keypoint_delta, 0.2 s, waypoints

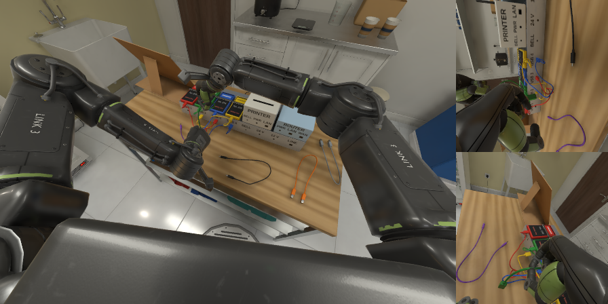R -97 396 461, -17 98 -8, -43 0 90, 0, tips 18 38 106, 19 51 108, 7 46 62, -10 44 55, -22 42 50. L -137 470 348, -57 66 48, -65 -1 -76, 16, tips 18 -25 106, 17 -69 108, 6 -44 74, -10 -40 66, -22 -39 60. Base. Head 7 57. Camera 602, 0 84 54, 100 0 0

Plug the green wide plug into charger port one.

R499499500500500500500500500t501510495i502491494m500500499r500500500l500500500 L512518487493473528508481525t500500500i500500500m500500499r500500500l501500499 B500500500
